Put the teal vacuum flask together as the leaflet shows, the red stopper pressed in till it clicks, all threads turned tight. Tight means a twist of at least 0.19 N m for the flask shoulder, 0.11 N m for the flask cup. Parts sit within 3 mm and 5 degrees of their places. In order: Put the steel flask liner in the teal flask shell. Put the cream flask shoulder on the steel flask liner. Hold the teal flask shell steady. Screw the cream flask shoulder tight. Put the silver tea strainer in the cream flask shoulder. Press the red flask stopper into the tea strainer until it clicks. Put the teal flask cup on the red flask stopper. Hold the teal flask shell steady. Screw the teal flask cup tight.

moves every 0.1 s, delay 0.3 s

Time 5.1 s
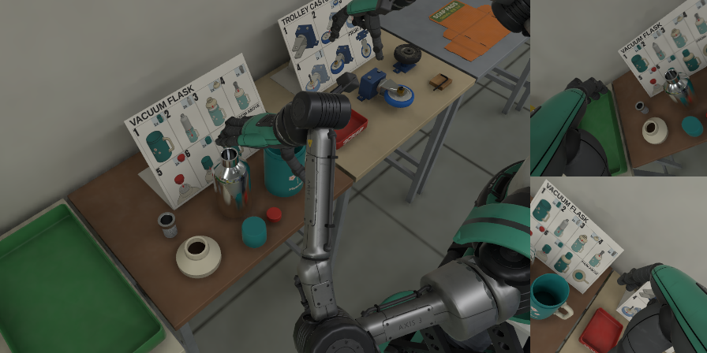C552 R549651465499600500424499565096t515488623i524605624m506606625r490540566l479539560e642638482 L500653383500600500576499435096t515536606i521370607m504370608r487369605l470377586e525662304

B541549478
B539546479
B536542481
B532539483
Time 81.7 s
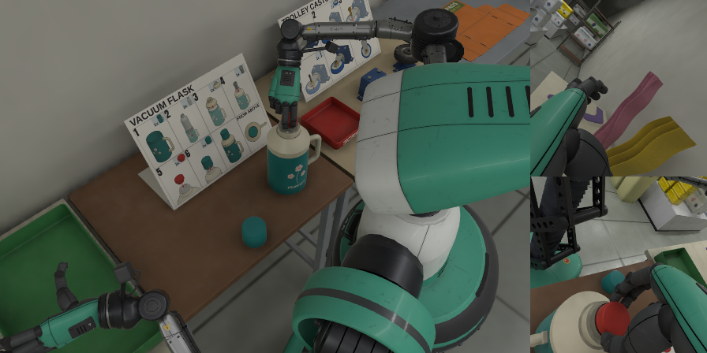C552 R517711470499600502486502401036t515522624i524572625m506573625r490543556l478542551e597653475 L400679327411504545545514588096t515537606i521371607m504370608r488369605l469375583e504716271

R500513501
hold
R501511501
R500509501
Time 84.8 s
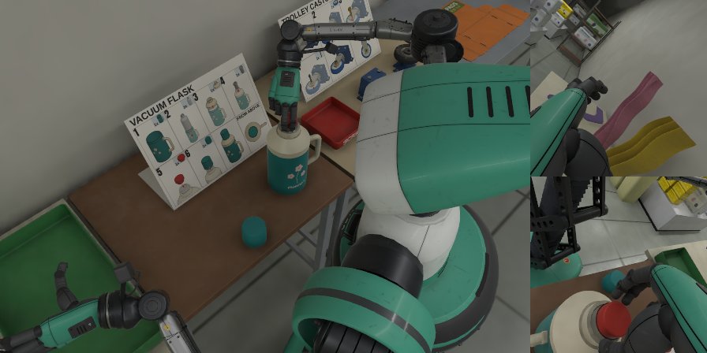C552 R517712470499600503486502401051t514514624i524580625m506581625r490542558l478541554e597654475 L400679327411504545545514588096t515537606i521371607m504370608r488369605l469375583e504716271

R500482500499500500500r500501503l500500502
R500475500498500499500r500500502
R500476500r500500501
R500482500499500499500
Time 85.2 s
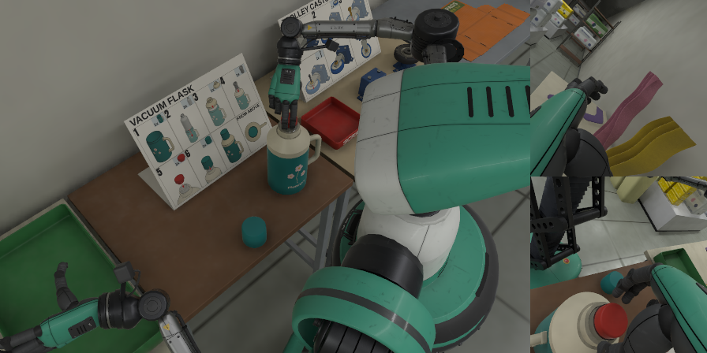C552 R517709470499600502486502401057t515511624i524583625m506583625r490540565l479539559e597653475 L400679327411504545545514588096t515537606i521371607m504370608r488369605l469375583e504716271

R500490500
hold
hold
hold
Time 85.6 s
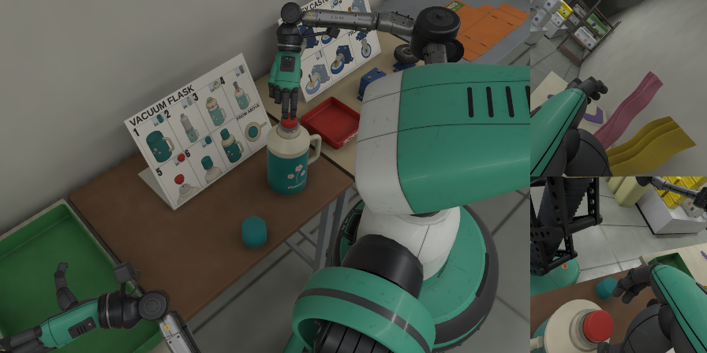C552 R517700470500600500486500401058t515510624i524583625m506583625r490540566l478539560e597652475 L400679327411504545545514588096t515537606i521371607m504370608r488369605l469375583e504716271

R498500497500496500500t500495500i500505500m500505500
R496500492500491500500t500489500i500511500m500511500
R491500483500483500500t500488500i500512500m500512500
R487501474500474500500e468488502
R482502464500463500500m500504500e456484500
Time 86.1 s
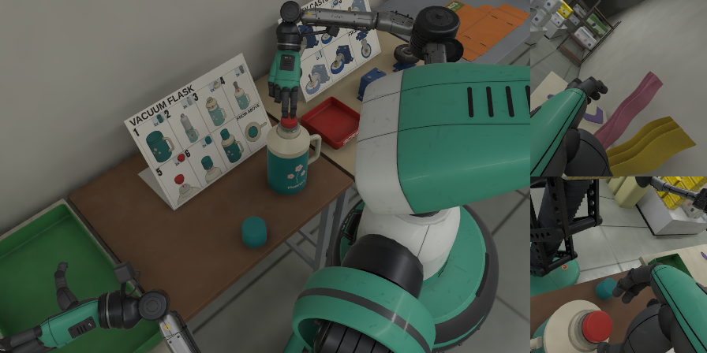C552 R517699469500600500488500401059t515510624i524584625m506584625r490540566l478539560e596652475 L400679327411504545545514588096t515537606i521371607m504370608r488369605l469375583e504716271

R478503457500456500500e445483496
R478508454500455500500
R479515456500457500500
R482526462500461500500
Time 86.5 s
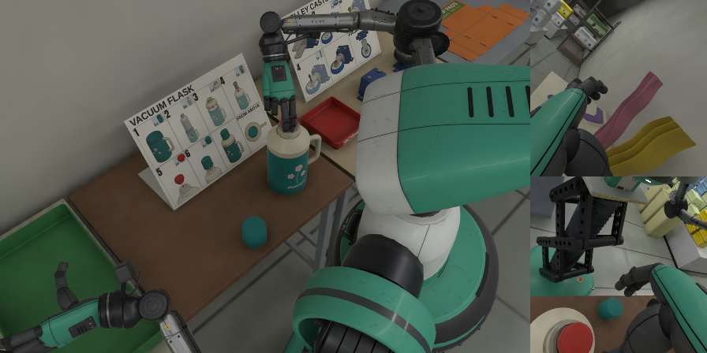C552 R512700459500600500525500403083t515498624i524596625m506596625r490540566l478539560e583647475 L400679327411504544545514588096t515537606i521371607m504370608r488369605l469375583e504717271

R484535467500466500500
R486544471500470500500
R488550475500474500500
R489553476499476500500e464519481
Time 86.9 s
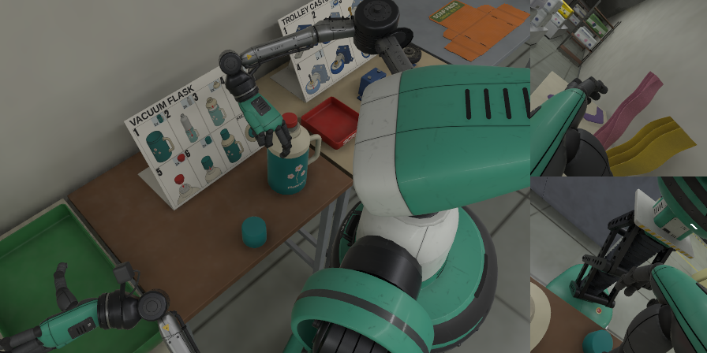C552 R503707440500600501578500437084t515498624i524596625m506596625r490540566l478539560e559644471 L399679327410504544544514588096t515537606i521371607m504370608r488369605l469375583e503717271

R489553477499476501500e465520478
R489553478500477501500
R490550480500480501500
R493544484500484501500
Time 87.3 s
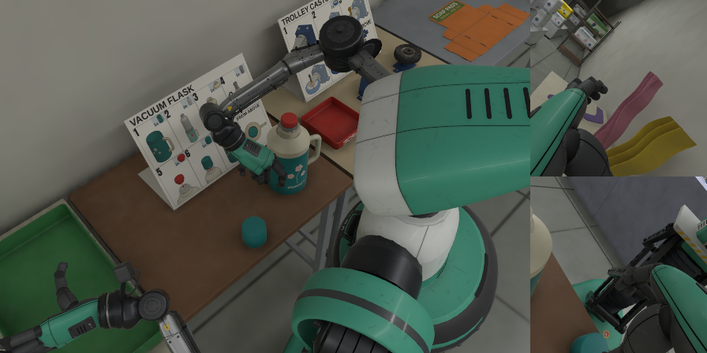C552 R497728429501600500597499474084t515498624i524596625m506596625r490540566l478539560e542652463 L400679327410504544545514588096t515537606i521371607m504370608r488369605l469375583e503717271

R494536488500487501500
R496525492500492501500
R499515496500496501500
R500507499
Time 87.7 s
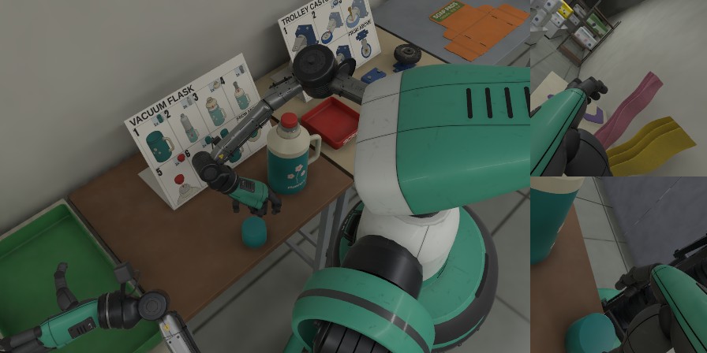C552 R493749420501600500600499504083t515498624i524596625m506596625r490540566l478539560e530662452 L400679327411504544545514588096t515537606i521371607m504370608r488369605l469375583e504717271

R500502500
hold
hold
hold
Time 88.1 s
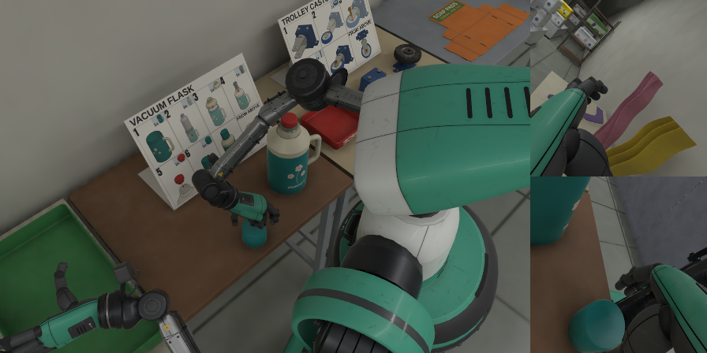C552 R492757418500600500599500512084t515498624i524596625m506596625r490540566l478539560e527667449 L400679327411504545545514588096t515537606i521371607m504370608r488369605l469375583e504717271

R500502500
R501506500
R501511499
R501514499
R500514500
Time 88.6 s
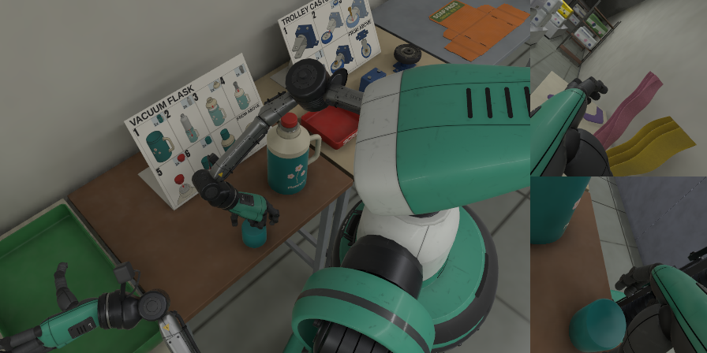C552 R492758418500600500599500512084t515498624i524596625m506596625r490540566l478539560e527667449 L400679327411504545545514588096t515537606i521371607m504370608r488369605l469375583e504717271

R500514500t500504500i500497500m500497500
R500510500i500498500m500498500
R501506500t501513501i499493501m500494500r500501498l501500498
R500503500t500502500i500499500m500499500r499500500l501500500
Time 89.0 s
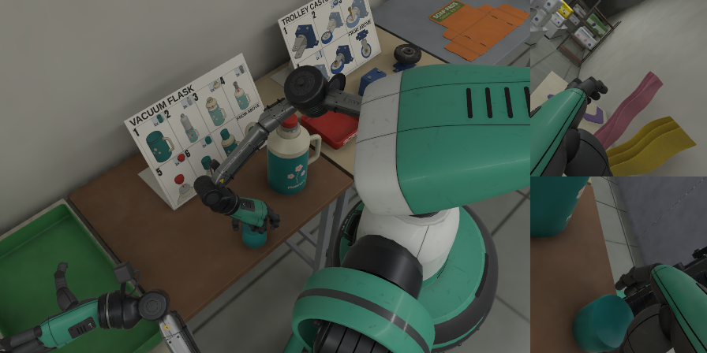C552 R492763418500600500599500512083t515498624i524596625m506596625r490540566l478539560e526670447 L400679327411504545545514588096t515537606i521371607m504370608r488369605l469375583e504717271

R500501500t500511500i499493500m500494500r500500499l500500499
Rt500496499i500500499m500499500r500500501l500500501
Rt500501500i500499500m500497500
Rm500495500
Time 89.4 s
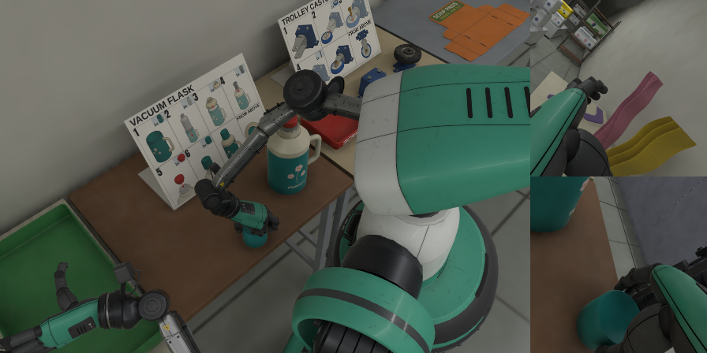C552 R492766418500600500599500512071t515506625i524591626m506592625r490540565l479539559e526672446 L400679327411504545545514588096t515537606i521371607m504370608r488369605l469375583e504717271

Rt500501500i500499500
Rt500499500i500499500m500495500
Rt500505500i500498500m500498500
Rt501517499i500493500m500494499r500500498l500500498
Rt501529497i499488500m500489498r500500497
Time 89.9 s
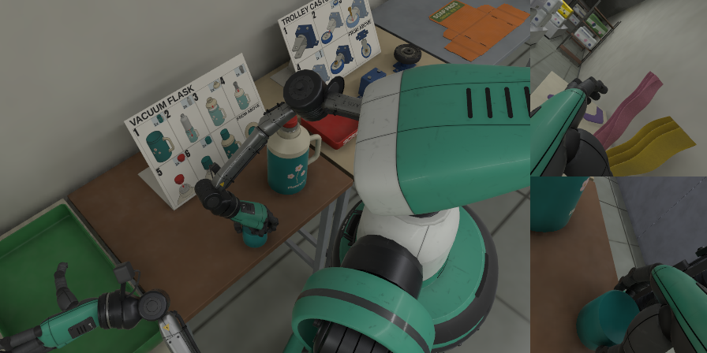C552 R492766418500600500599500512067t515506625i523590625m506587625r490540566l479539560e526672446 L400679327411504545545514588096t515537606i521371607m504370608r488369605l469375583e504717271

Rt501529496i499487500m500486498l501500497
Rt501530495i499484499m500483497r500500497l501501497
Rm500482497r500500497
Rl500500498
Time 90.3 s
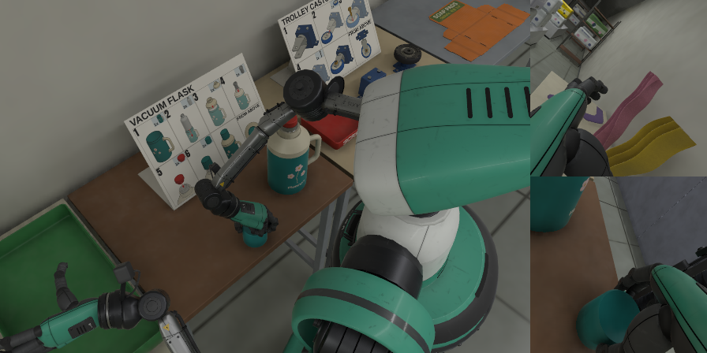C552 R492766418500600500599500512062t516509624i524587625m506586625r490540564l479539558e526672446 L400679327411504545545514588096t515537606i521371607m504370608r488369605l469375583e504717271

Rr500500497l500500498
hold
R500499500i499486499r500501497l500501498
R500496500
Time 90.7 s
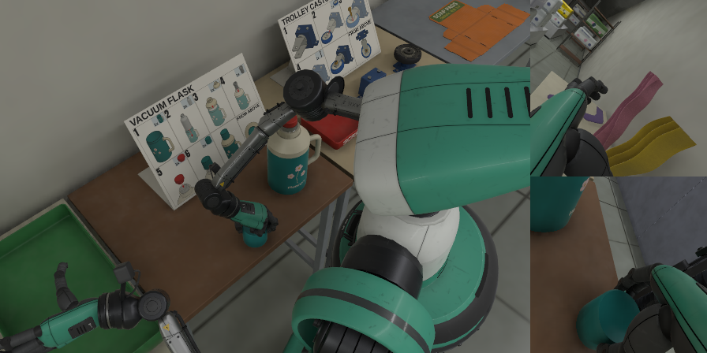C552 R492766418500600500599500512061t515510625i524586625m506586625r490540561l479540555e526672446 L400679327411504545545514588096t515537606i521371607m504370608r488369605l469375583e504717271

R500492500500499500500
R499483500500496500500t502530495r499501498l500501498
R498473501500491500500
R494463502500481500500
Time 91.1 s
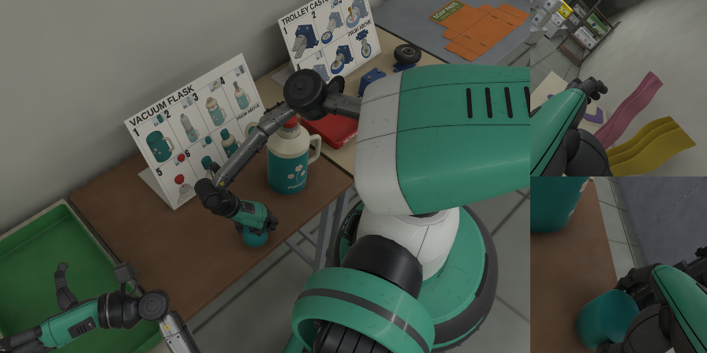C552 R492765418500600500599500512061t515510625i524586625m506586625r490541558l479541553e526672446 L400679327411504545545514588096t515537606i521371607m504370608r488369605l469375583e504717271

R492456502500471500500r500502499e495467498
R488452502500460500500
R486451503501452499500
R485451504501448499500
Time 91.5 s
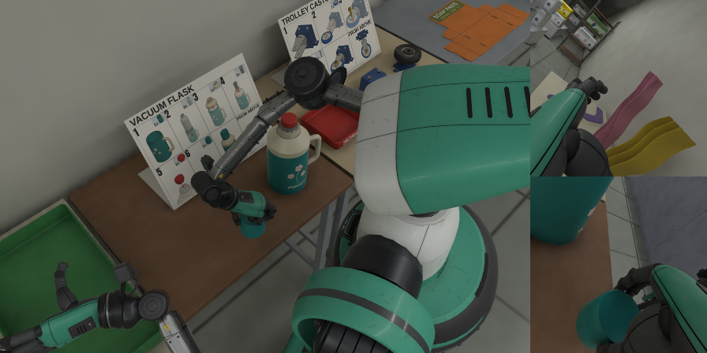C552 R490752418499600500595501532061t515510625i524586625m506586625r490542556l478542551e526665448 L400679327411504545545514588096t515537606i521371607m504370608r488369605l469375583e504717271

R485452505500446500500
R484453505500445500500
R484453505500445500500e526461512
R484452505500446500500e534464517
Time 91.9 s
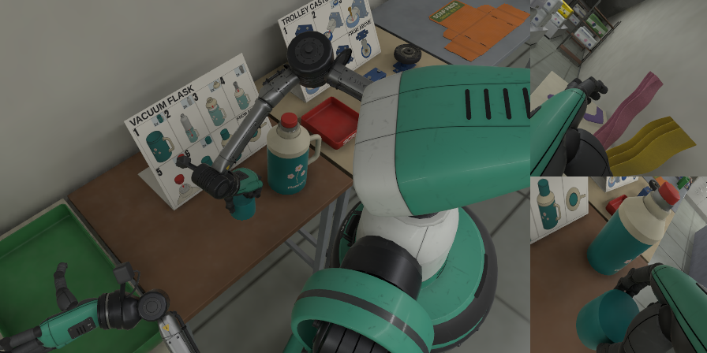C552 R484731420500600500550500586061t515510625i524586625m506586625r490543556l478542551e526648447 L399679327411503545545514588096t515537606i521371607m504370608r488369605l469375583e503717271

R485452504500446500500e542471522
R485453504500446500500
R486456505500449500500
R488462504500456500500
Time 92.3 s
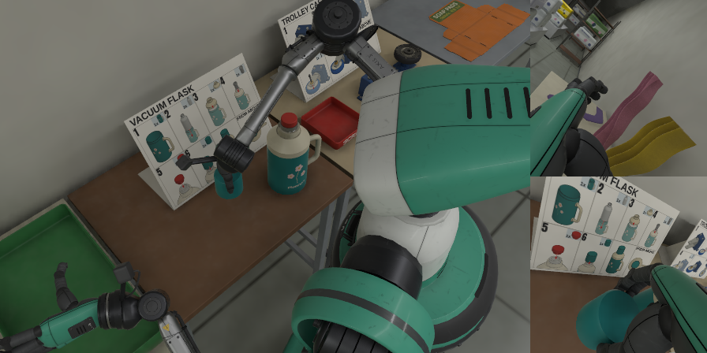C552 R477711422500600500472500596061t515510625i524586625m506586625r490543556l478542551e537632453 L400679327411503545545514588096t515537606i521371607m504370608r488369605l469375583e504717271

R490470503499465500500
R493480502499477500500
R495488501499487501500
R498495501500494501500t503530495
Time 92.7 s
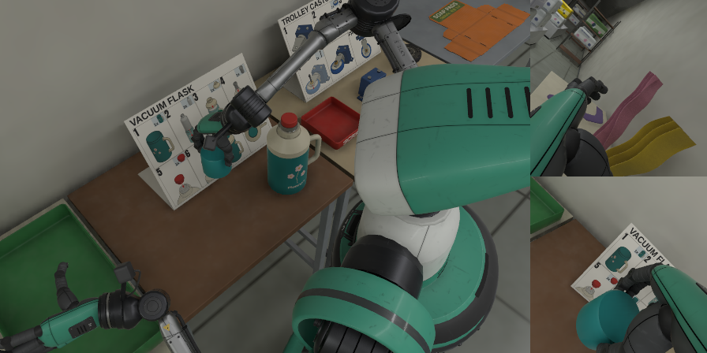C552 R472693423500600501416500555061t515510625i524586625m506586625r490543556l478542551e555627463 L400679327411503545545514588096t515537606i521371607m504370608r488369605l469375583e504717271

hold
R500500500
hold
hold
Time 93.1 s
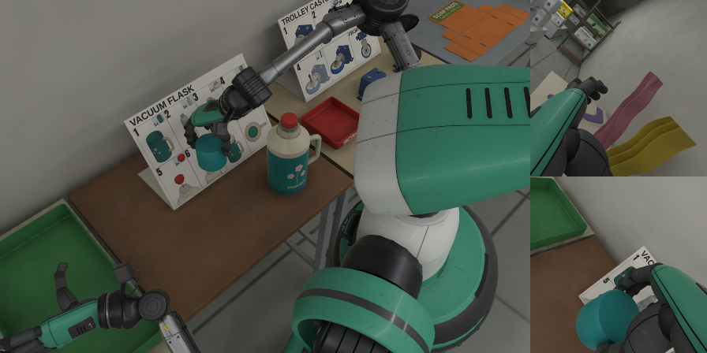C552 R470689424499600501408499539061t516510625i524586625m506585625r490543556l478542551e561628466 L400679327411504545545514588096t515537606i521371607m504370608r488369605l469375583e504717271

B499495491
B498486475
B497476458
B496469445
B494465437
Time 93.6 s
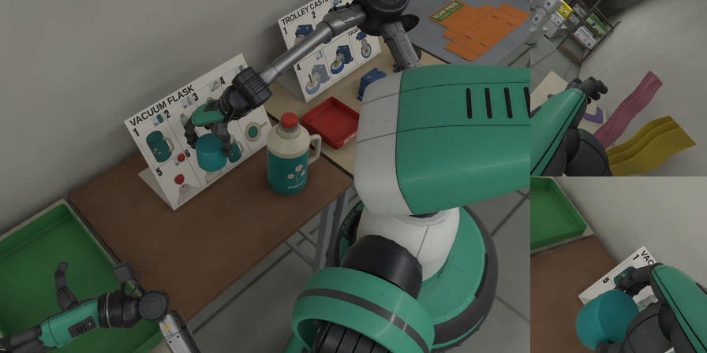C552 R471689425500600501408499540061t516509625i524586625m506585625r490543556l478542551e562628466 L399679329411504545545514588096t515537606i521370607m504370608r488369605l469375583e503717272

R503500503499500500500 B494464434
B494466438
B495472448
B497480463
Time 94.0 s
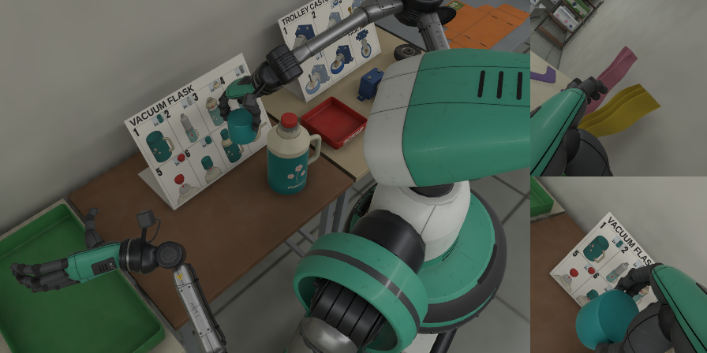C552 R490689449500600501416499554061t516509625i524586625m506585625r490543556l478542551e587628475 L406679365419504558558514580096t515537606i521371607m504370608r488369605l469375583e499717292

B499489480
hold
hold
hold
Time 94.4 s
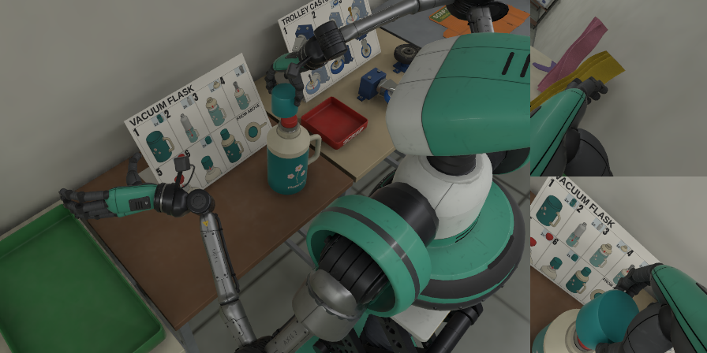C552 R515689468499600500425500566061t516509625i524586625m506585625r490543556l478542551e613629479 L418678398429503570570514570096t515537606i521371607m504370608r488369605l469375583e498717312

hold
R502499501t501530494m500484497
hold
hold
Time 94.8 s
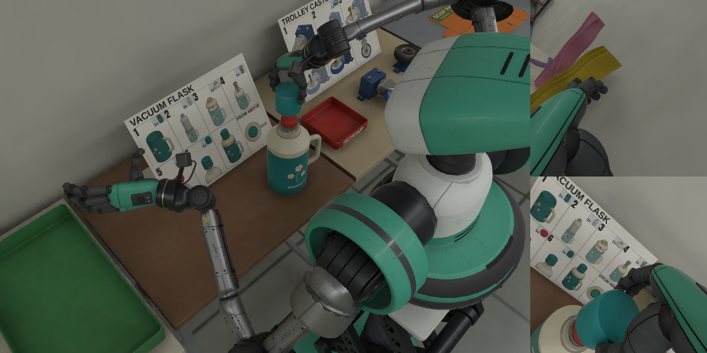C552 R515689469500600500426500567061t516509625i524586625m506585625r490543556l478542551e615629480 L417679400430504571571514569096t515537606i521371607m504370608r488369605l469375583e499717314

hold
hold
R501503500 L504503502500502500500t500499501i500501501m500501501r500502501l500501501
R502507500 L510506505499504499500t500496503r500505504l501504505
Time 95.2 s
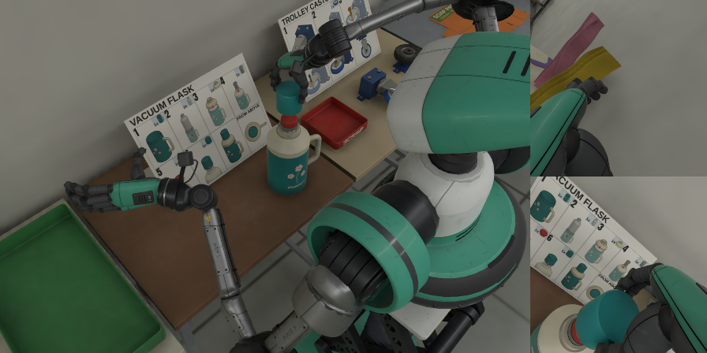C552 R516689469500600500426500567061t516510624i524586625m506585625r490543556l478542551e615628480 L418679400430504571571514569096t515537606i521371607m504370608r488369605l469375583e499717314

R502510500 L518513509497509499500t500495503i500503502m500502501
R501511500500500499500 L526520513496513498500t500498501i500501502m500502502r500501501l500500501e509497479
R501510499 L535528517495517497500t500498501i500500501m500501500r500501501l501501501e510494474
R500508499 L541533521495521497500t500493505i500504502m500503501e510492473
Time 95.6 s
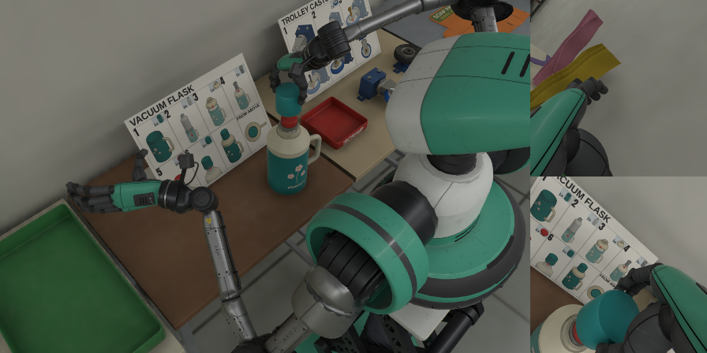C552 R516690469500600500425500567061t516510624i524586625m506585625r490543556l478542551e615629480 L420680401432504573573514567096t515536607i521371607m504371609r488371606l469376585e499717313

R501505500 L543534522494522497500t500499502i500503502m500502502e508491475
R501502500 L543535523494522497500t500496503i500505503m500502502e505490479
L544535524494522496500t500503498i500499500m500500501e501489483
L543535524494523496500t500498501i500501500e497489487
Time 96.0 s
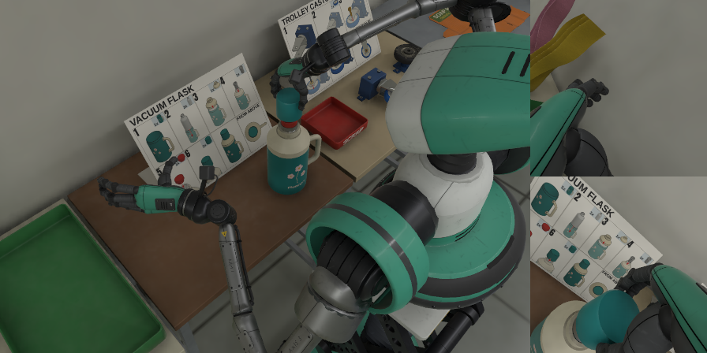C552 R516695469501600500426501567061t516510624i524586625m506585625r490543556l478542551e614630480 L434692409451512586587515547096t515531610i521373609m504373610r488374608l471380589e504715303

L543535523494523497500t500490506i500505502m500503501e494490492
L542535523494522497500t500500501i500500501m500501500
L542535524493522497500t500494503i500503502m500503501
L543535525493523497500t500508495i500497499m500499500
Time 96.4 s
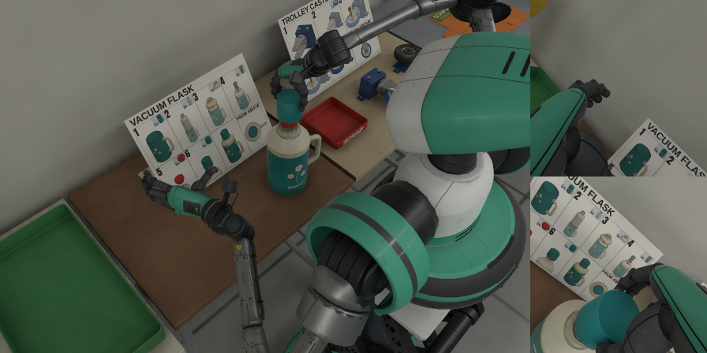C552 R516695469501600500425500567061t516510624i524586625m506585625r490543556l478542551e614630481 L454707420482521596598512516096t515530611i521375611m504374612r488374609l471381591e505711296

Rt500530495 L543536525493522496500i500498499e481494512
L542536525494521497500e480497517
L542535524495518498500
L541535524496514498500t500501500
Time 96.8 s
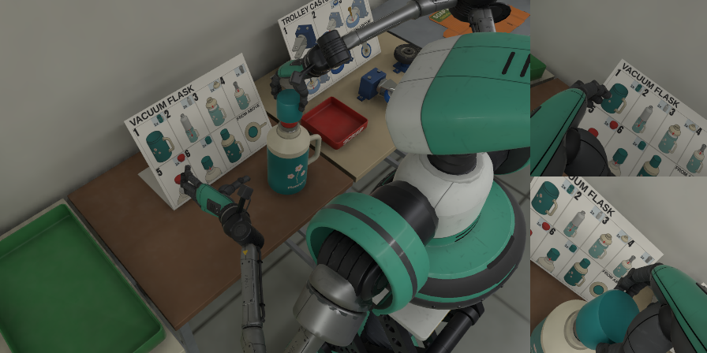C552 R516695469501600500425500567061t516510624i524586625m506585625r490543556l478542551e614631481 L474722430515530594598508482096t515525615i521378613m504376612r488374609l471381591e501709297

R500499500 L538530521497509499500
L532524517498505500500
L521516512
L512509507499501500500
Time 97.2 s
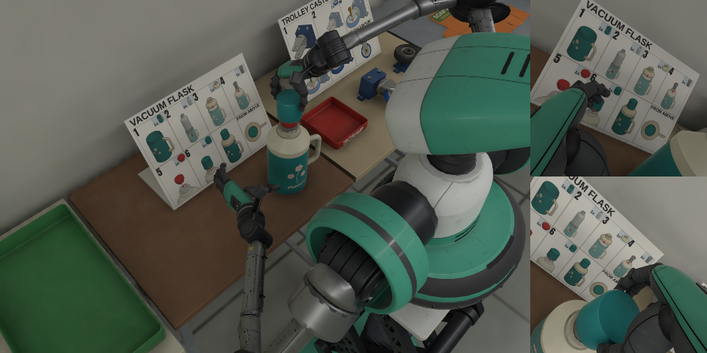C552 R516695469501600500425500567061t515510624i524586625m506585625r490543556l478542551e614631481 L494738440540534585590501457096t515532611i521375611m504375612r488374609l471381590e497712305

L505504503
hold
hold
hold
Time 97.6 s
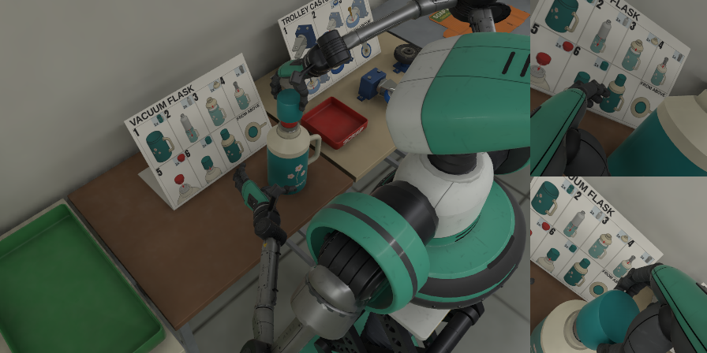C552 R516695469501600500425500567061t515510624i524586625m506585625r490543556l478542551e614631481 L504745446544536582588500453096t515532611i521375611m504375612r488374609l471381590e502718311

Rt503530495i498486499
hold
hold
R501499500
hold
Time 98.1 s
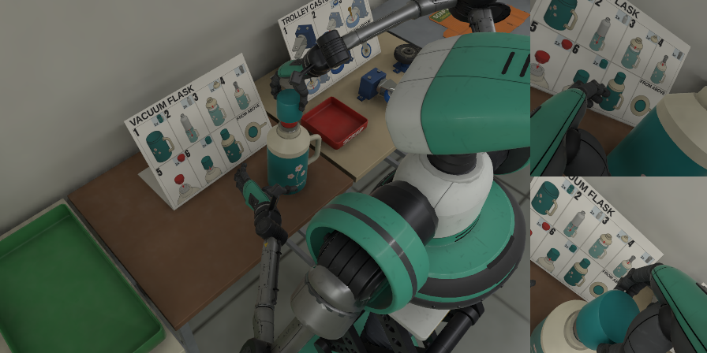C552 R516695469501600500425500567061t515510624i524586625m506585625r490543556l478542551e614631481 L504745446544536582588500453096t515532611i521375611m504375612r488374609l471381590e502718311

hold
hold
R500501500 L503500504
R499502500501500500500 L506501510
R499506501 L511502517e503507517
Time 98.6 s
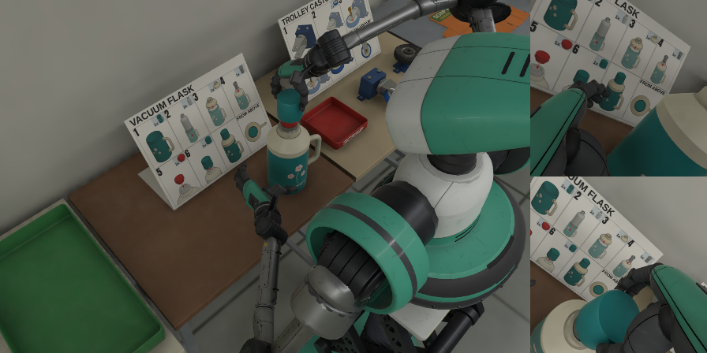C552 R516695469501600500425500567061t516509624i523586625m506585625r490543556l478542551e614631481 L504745446544536582588500453096t515532611i521375611m504375612r488374609l471381590e502718311

R500509501501500501500 L515503523e505510522
R500514500 L516504525e508511525
R501517500 L515505524t500497502i500503502m500502502r500503502l501503503e510510524
R500515500 L512504522t500494503i500505504m500507506r500505504l501505505e509508521
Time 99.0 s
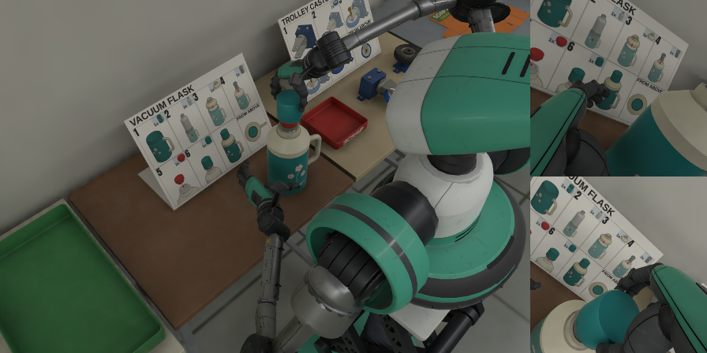C552 R516696469501600501425500567061t516509624i523586625m506585625r490543556l478542551e614631481 L507746450544536582588500453096t515532611i521375611m504375612r488374609l471381590e502720315

R500511500 L510504518l500505505
L507503513i500504503r500504504l500503503
R500501500 L505502509t500499501i500505504m500504503r500505504
Li500505503r500505503
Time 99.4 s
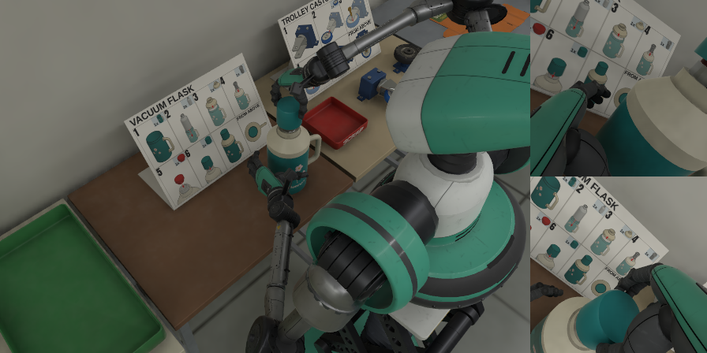C552 R516703469500600502425499567061t516509624i523586625m506585625r490543556l478542551e613633481 L513748460544536582588500453096t515529613i521378613m504377614r488376611l472384593e506724325

Lt500503498i500501500m500501500
Lt500494503i500505502m500504501
Lt500498501i500504503m500505503r500504503l500505504
Lt500496503i500503502m500504503
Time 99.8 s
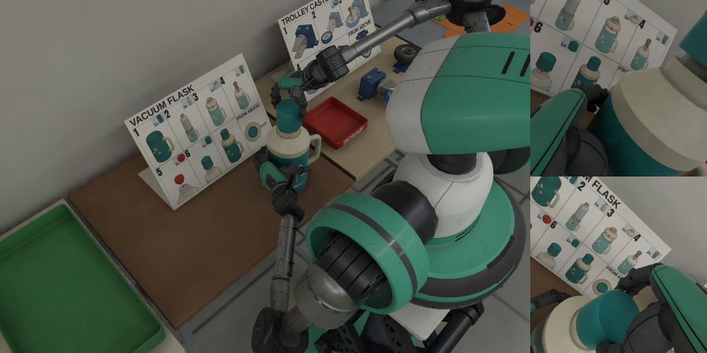C552 R516704469500600502425499567061t516509624i523586625m506585625r490543556l478542551e612634482 L515749465544536582588500453096t515526615i521383618m504383619r488382615l472387596e508726330

Lt500497502i500503502m500503503r500504503
Lt500496503i500505503m500504503r500506503l500506504
Lt500496502i500504502m500505502r500506503l500507504
Lt500497502i500498499m500506502r500506502l500506504
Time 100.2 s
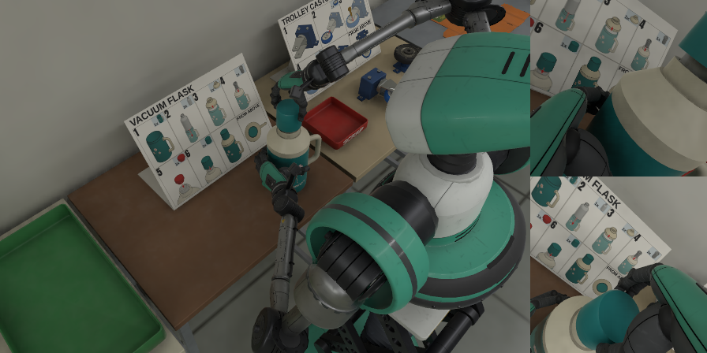C552 R516704469500600502425499567061t516509624i523586625m506585625r490543556l478542551e612634482 L515749465544536582588500453096t515523617i521387620m504388622r488386618l472390599e508726330

Lt500495503m500501500r500505501
Lt500495503r500504500l500500501
Rt501530495 Lt500495503r500506500l500501500
Li500502500r500500501l500498499
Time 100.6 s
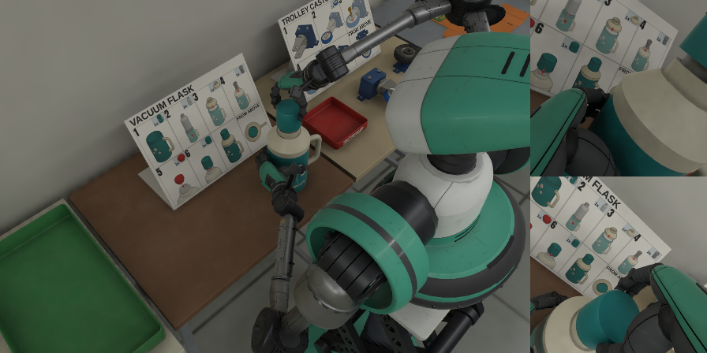C552 R516704469500600502425499567061t516509624i523586625m506585625r490543556l478542551e612634482 L515749465544536582588500453096t515518620i521389621m504391624r488393621l472398603e508726330

Lt501487504i500507503m500505501
Lt501475505i500512504m500508501r500500501
Lt501469505i500515505m500511502r500506502
Lt501471504m500512502
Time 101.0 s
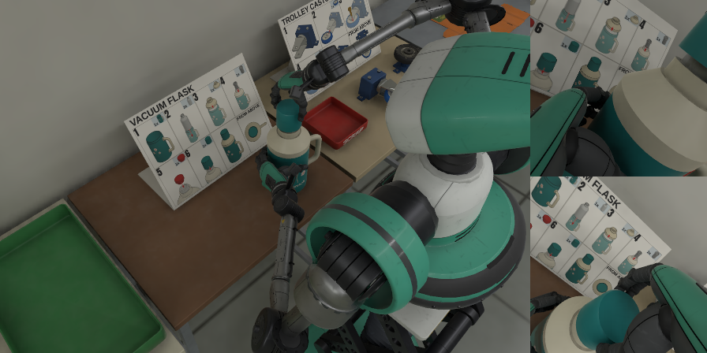C552 R516704469500600502425499567061t516509624i523586625m506585625r490543556l478542551e612634482 L515749464544536582588500453096t514516622i521387620m504390624r488395621l472400605e508726330

hold
Lm500512502
hold
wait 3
R500501501
